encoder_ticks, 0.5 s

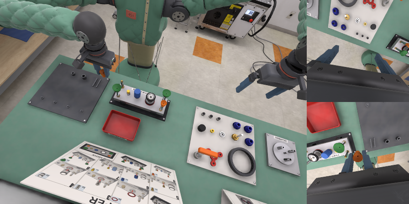R joints 102 36 -81 112 -75 101 -92, 659 -55 167, 0 0 -100, -16 -99 0, 26. L joints -17 126 24 97 124 -89 20, 688 532 273, 0 0 -100, 0 -100 0, 110. Torso joints 480. Base. Camera 1011 140 678, -45 6 -89, -14 98 13
3212,2456,1127,3324,1198,3196,998,26,1856,3478,2326,3157,3458,1039,2278,110,480,0,0,2048

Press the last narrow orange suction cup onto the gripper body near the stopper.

3198,2390,1123,3332,1185,3172,1067,15,1856,3479,2326,3158,3458,1039,2278,110,480,0,0,2048
